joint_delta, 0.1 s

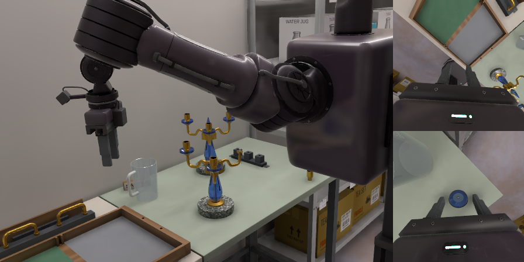R joints 87 71 -122 69 -57 11 -44, 428 -561 21, 0 0 -100, -70 -72 0, 68. L joints 150 59 -143 108 -84 27 -16, 436 357 312, 0 -1 -100, 61 -79 0, 35. Torso joints 712. Base. Camera -337 789 638, 71 -64 -30, -68 -73 -6

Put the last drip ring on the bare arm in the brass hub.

R489496500494511502503500 L500501500501500500500500 B500500500
